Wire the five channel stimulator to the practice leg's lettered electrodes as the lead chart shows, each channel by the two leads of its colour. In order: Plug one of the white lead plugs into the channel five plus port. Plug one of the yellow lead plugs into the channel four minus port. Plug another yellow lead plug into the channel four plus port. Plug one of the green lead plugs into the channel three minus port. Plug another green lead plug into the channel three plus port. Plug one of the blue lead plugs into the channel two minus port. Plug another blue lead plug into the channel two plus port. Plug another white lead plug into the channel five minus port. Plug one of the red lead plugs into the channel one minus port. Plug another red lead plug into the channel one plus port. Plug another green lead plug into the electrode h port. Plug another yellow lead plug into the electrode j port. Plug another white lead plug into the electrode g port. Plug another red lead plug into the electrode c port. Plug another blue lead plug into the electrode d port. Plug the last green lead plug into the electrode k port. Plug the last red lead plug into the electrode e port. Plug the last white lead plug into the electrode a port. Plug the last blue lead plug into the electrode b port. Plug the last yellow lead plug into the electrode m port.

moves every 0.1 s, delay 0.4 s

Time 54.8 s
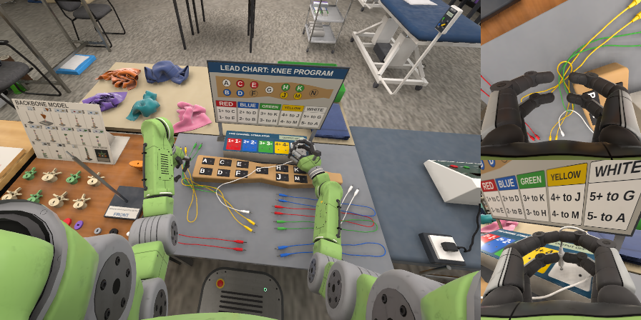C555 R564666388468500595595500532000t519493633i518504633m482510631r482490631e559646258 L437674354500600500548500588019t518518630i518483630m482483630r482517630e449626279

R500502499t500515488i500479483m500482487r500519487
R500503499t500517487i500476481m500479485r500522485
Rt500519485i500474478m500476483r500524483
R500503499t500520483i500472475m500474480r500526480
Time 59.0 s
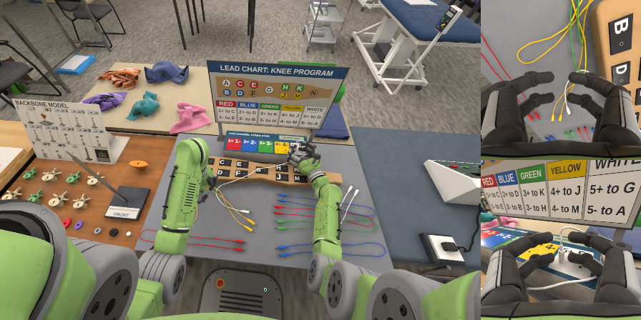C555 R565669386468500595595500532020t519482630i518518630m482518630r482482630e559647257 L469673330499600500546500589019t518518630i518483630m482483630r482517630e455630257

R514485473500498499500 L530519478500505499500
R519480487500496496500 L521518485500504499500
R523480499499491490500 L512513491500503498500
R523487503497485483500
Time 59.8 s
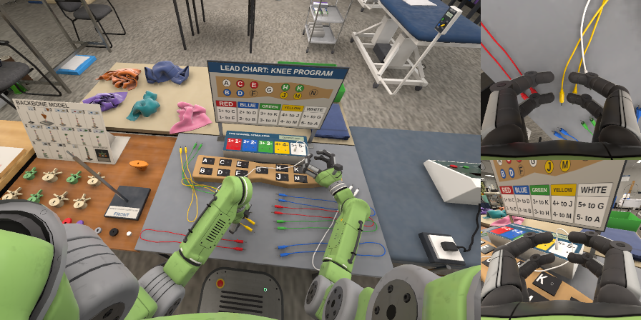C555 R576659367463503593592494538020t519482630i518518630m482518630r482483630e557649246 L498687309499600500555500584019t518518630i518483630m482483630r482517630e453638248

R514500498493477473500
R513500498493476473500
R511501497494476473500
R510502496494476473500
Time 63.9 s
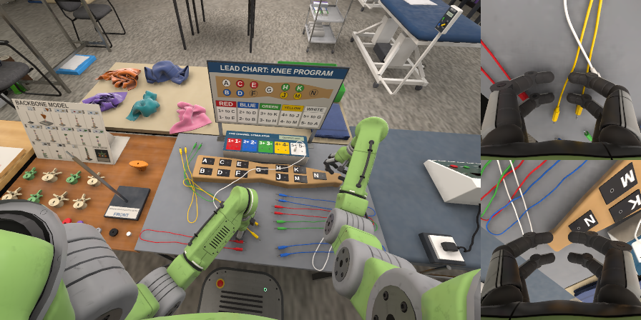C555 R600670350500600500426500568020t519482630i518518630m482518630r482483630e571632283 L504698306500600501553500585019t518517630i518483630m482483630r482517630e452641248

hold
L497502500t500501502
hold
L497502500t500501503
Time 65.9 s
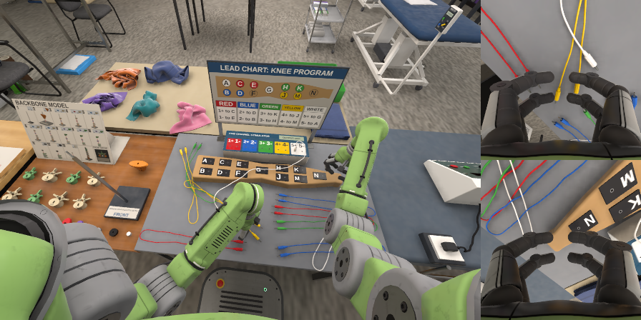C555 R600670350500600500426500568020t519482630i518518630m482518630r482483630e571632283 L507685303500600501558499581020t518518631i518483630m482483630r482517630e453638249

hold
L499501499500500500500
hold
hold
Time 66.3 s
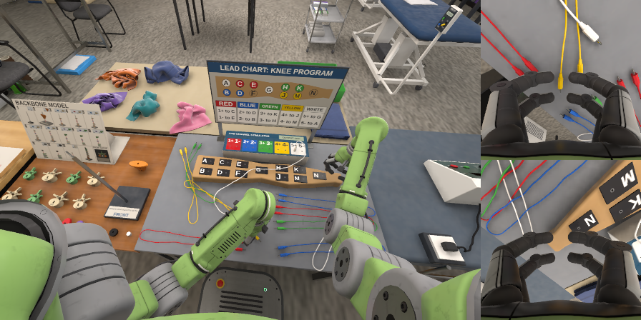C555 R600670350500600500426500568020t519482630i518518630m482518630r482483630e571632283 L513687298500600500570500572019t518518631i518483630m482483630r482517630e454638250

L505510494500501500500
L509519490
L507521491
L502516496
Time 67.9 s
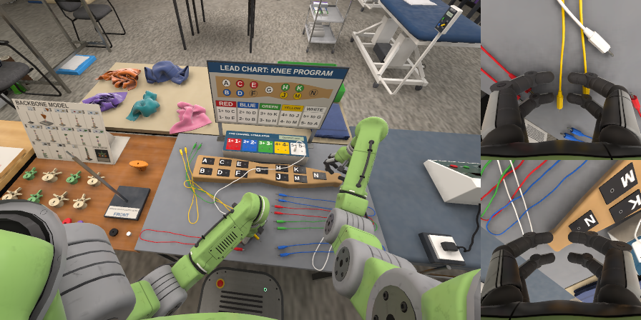C555 R600670351500600500426500568020t519482630i518518630m482518630r482483630e571632284 L511697301500600501571499571018t518517630i518483630m482483630r482517630e454641249

Lt500503502
hold
Lt500503503
hold
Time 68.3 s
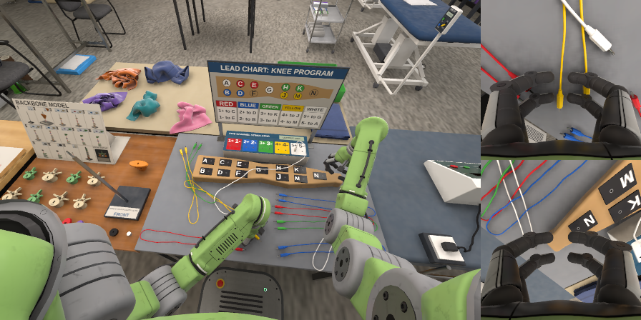C555 R600670351500600500426500568020t519482630i518518630m482518630r482483630e571632283 L512697300500600501570499571018t518517630i518483630m482483630r482517630e454641249

hold
L502500496
L504496494
L507495492
L509496490
L509499489500501500500t500499499
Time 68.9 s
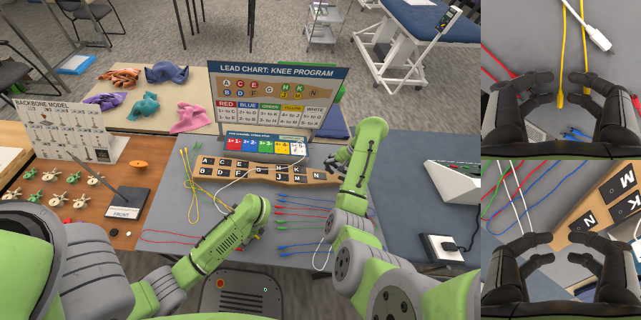C555 R600670351500600500426500568020t519482630i518518630m482518630r482483630e571632284 L512697300501600502570499571019t519517631i518483630m482483630r482517630e454641249

L507501490t500498498
L504503494
L500505499
L493504505
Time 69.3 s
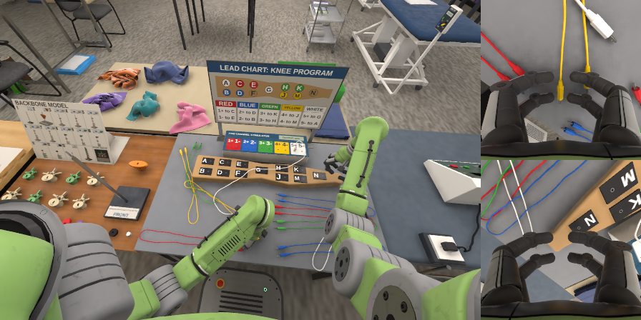C555 R600670350500600500426500568020t519482630i518518630m482518630r482483630e571632283 L514696297500600500571500571021t518520633i518483630m482483630r482517630e454640249

L487504511
L483504514
L484504513
hold
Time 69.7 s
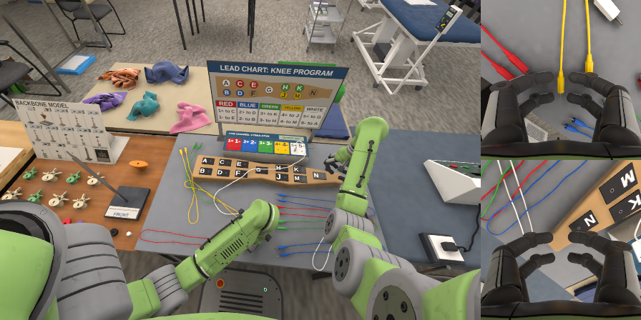C555 R600670351500600500426500568020t519482630i518518630m482518630r482483630e571632283 L517697295500600501571499570019t518517630i518483630m482483630r482517630e454641249

L498503500t500501501
L501503496
L501504496
L501503497
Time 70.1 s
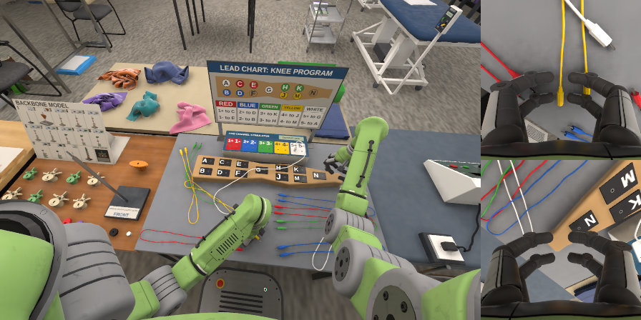C555 R600670351500600500426500568020t519482630i518518630m482518630r482483630e571632284 L511697300500600501571499570019t518517630i518483630m482483630r482517630e453641249

hold
Lt500501501
hold
hold
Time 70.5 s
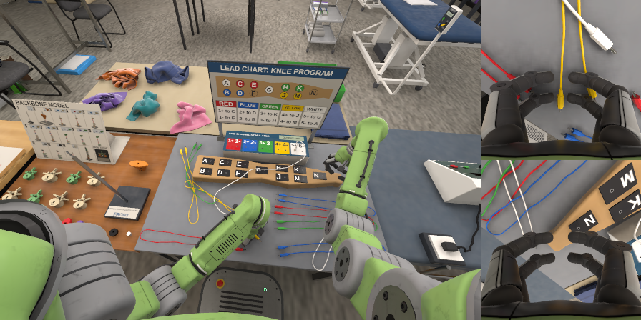C555 R600670351500600500426500568020t519482630i518518630m482518630r482483630e571632283 L512698300500600501571499570019t518517630i518483630m482483630r482517630e453641249

Lt500495500i500504500m500504500r500495500
hold
Lt500495500i500505500m500505500r500495500
Lt500496500i500505500m500505500r500495500
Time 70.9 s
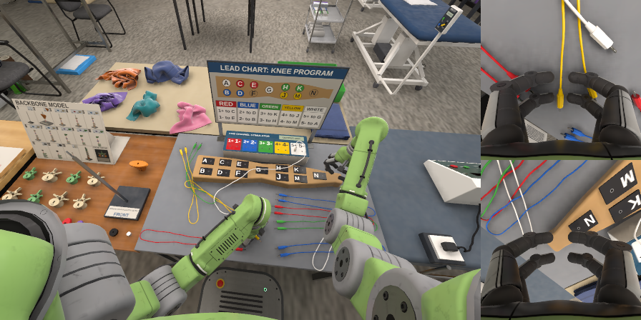C555 R600670351500600500426500568020t519482630i518518630m482518630r482483630e571632283 L512698300500600501571499571019t519517631i518483630m482483630r482517630e453641249

Li500505500m500505500r500495500
Lt500497500i500505500m500499500r500501500
Lt500497500i500505500m500499500r500501500
Lt500496500i500505500
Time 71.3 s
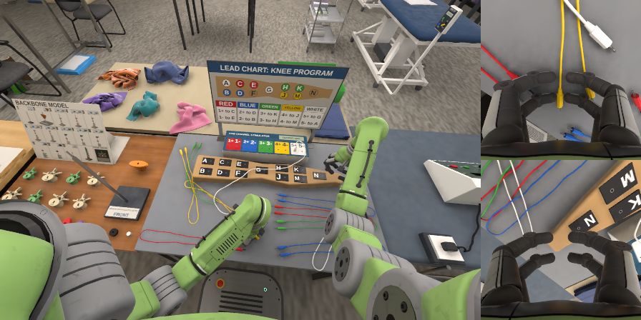C555 R600670351500600500426500568020t519482630i518518630m482518630r482483630e571632283 L512698300500600501571499570011t519513630i518486630m482486630r482512630e453641249

Lt500496500i500505500
Lt500496500i500505500
Lt500498500i500503500
Lt500493495i500511493m500511494r500489494
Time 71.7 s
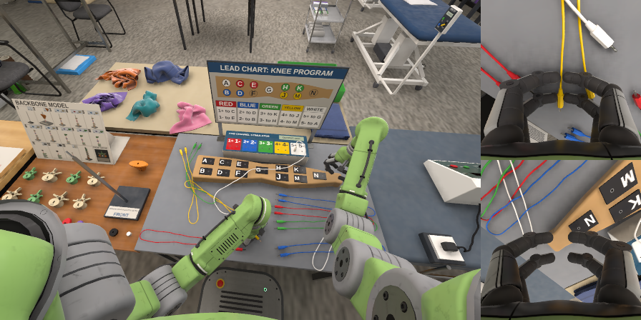C555 R600670351500600500426500568020t519482630i518518630m482518630r482483630e571632283 L512698300500600501571499570000t519509630i518492630m482488630r482512630e453641249

Lt500486489i500521484m500521486r500479486
Lt500481484i500528475m500527479r500473478
Li500528476r500474480
Li500527477
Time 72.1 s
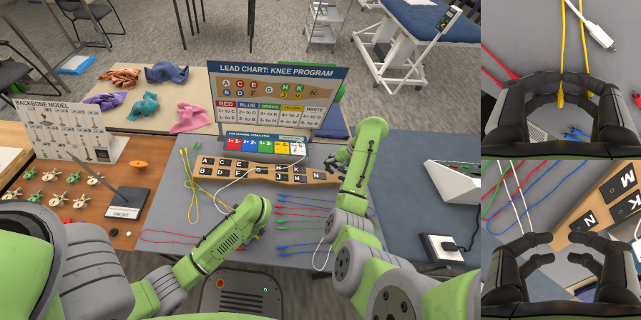C555 R600670351500600500426500568020t519482630i518518630m482518630r482483630e571632283 L512698300500600501571500570000t519507631i518493631m482487631r482512631e454641249

Lm500526481
hold
hold
hold
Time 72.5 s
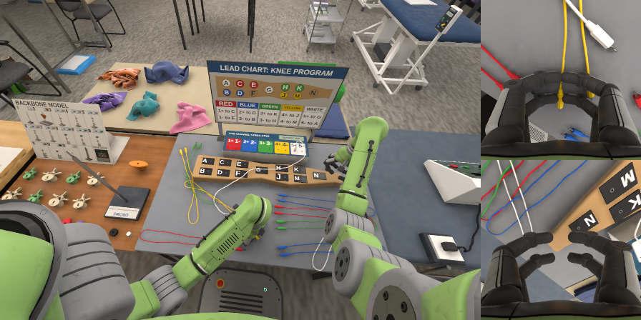C555 R600670351500600500426500568020t519482630i518518630m482518630r482483630e571632283 L512698300500600501571500570000t519506630i518495630m482490629r482510629e454641249

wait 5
L498497499
L498492499
L499484500
L500477501
L502470504500499500500
L506465511501498501500i500527477
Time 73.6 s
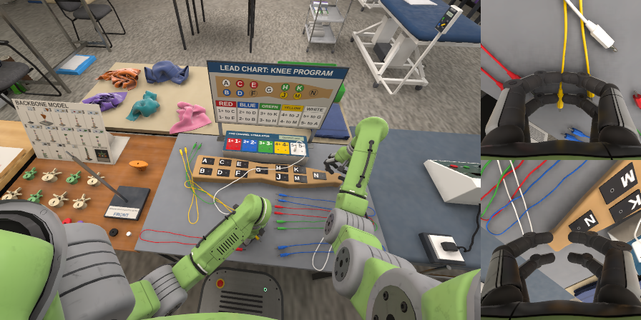C555 R600670351500600500426500568020t519482630i518518630m482518630r482483630e571632283 L511698300500600500571500570000t519506630i518495630m482490629r482510629e453641249

L512464522508499505500
L516466531517501509500
L519471533525503511500
L519476533531504511500
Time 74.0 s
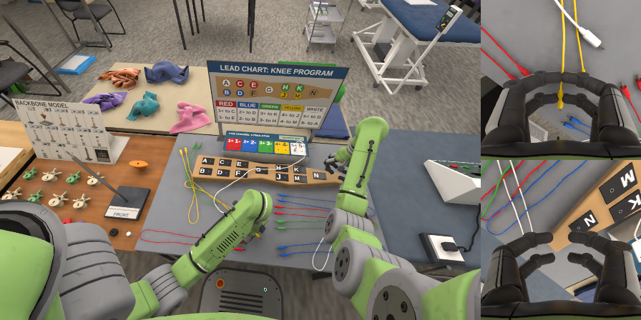C555 R600670351500600500426500568020t519482630i518518630m482518630r482483630e571632283 L512689300500600501571500571000t519506630i518495630m482490629r482510629e455638250

L517481531534505509500
L515485529535506507500
L515487528536507504500
L515489529536508502500
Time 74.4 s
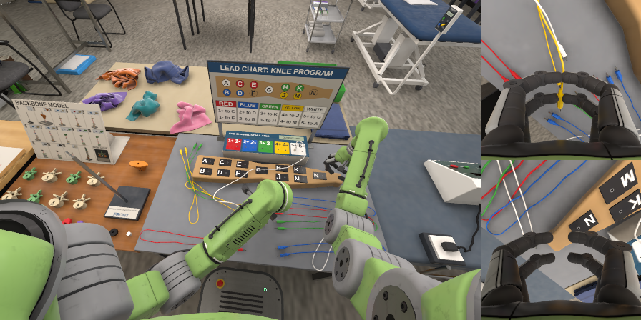C555 R600670350500600500426500568020t519482630i518518630m482518630r482483630e571632283 L518675313490597522572492569000t519506630i518495630m482490629r482510629e463634256

L515491530536508500500
L514492530536509499500
L515493531536510500500
L516493533535512501500
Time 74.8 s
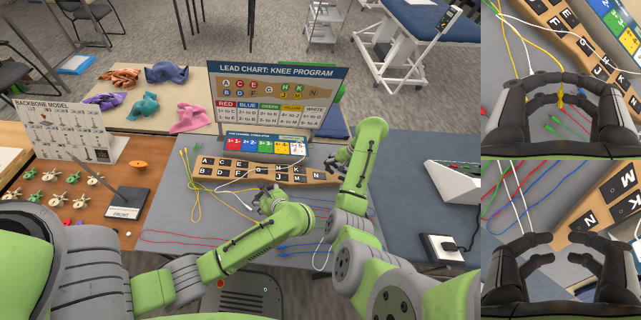C555 R600670350500600500427500568020t519482630i518518630m482518630r482483630e571632283 L524667327483574566579470554000t519506630i518495630m482490629r482510629e466637255

L517494536534514503500
L518494539533516506500
L520495544529518511500
L522496548523521516500
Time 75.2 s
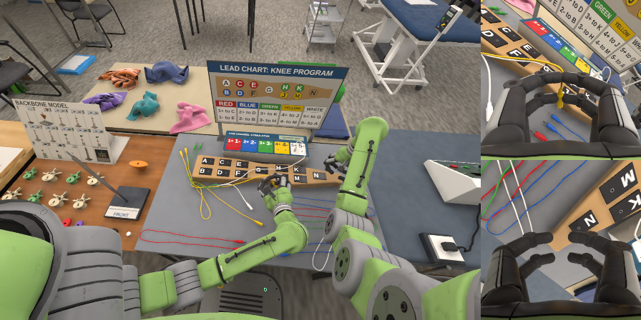C555 R600670351500600500426500568020t519482630i518518630m482518630r482483630e571632283 L531662342492532595583450524000t519506630i518495630m482490629r482510629e465642253

L523498551513522522500r500474480
L522500551504521527500
L518503547496518526500
L515506540492514523500t500481485
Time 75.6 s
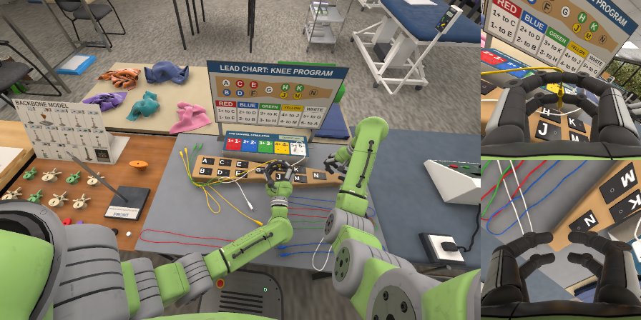C555 R600670351500600500426500568020t519482630i518518630m482518630r482483630e571632283 L540658359512486598589457483000t519506630i518495630m482490629r482510629e469644259

L511511528492508516500
L507514518495504508500
L502512508497502503500
L499504503
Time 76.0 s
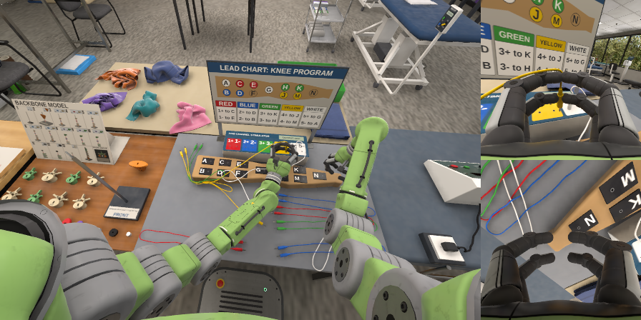C555 R600670350500600500426500568020t519482630i518518630m482518630r482483630e571632283 L551657380544486589588490454000t519506631i518495630m482490629r482509629e473642270

L498501499499500501500
L499499499
hold
hold
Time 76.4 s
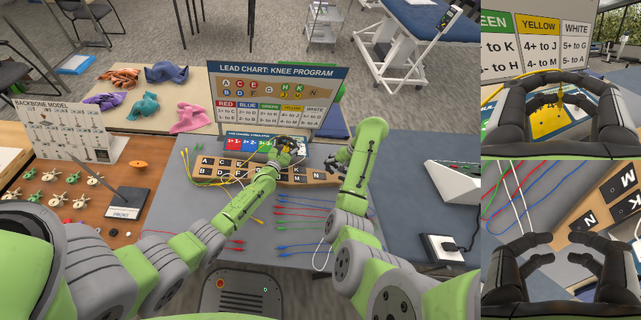C555 R600670350500600500426500568020t519482630i518518630m482518630r482483630e571632283 L555662389552499585585500448000t519506631i518495630m482490629r482510629e476639277

hold
L499503499
L500506500
L500508500
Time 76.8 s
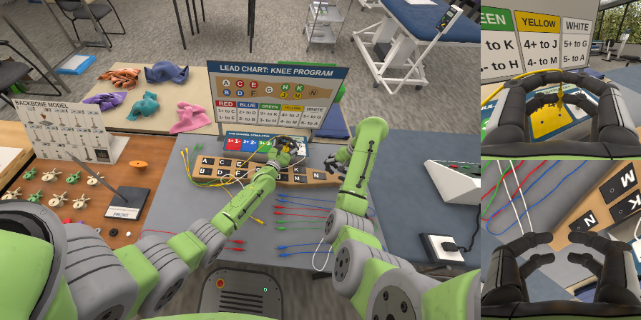C555 R600670350500600500426500568020t519482630i518518630m482518630r482483630e571632283 L555662389552500585585500448000t519506631i518495630m482490629r482510629e476639277

L499506499
L499507498
L499507498
L498509498m500527480
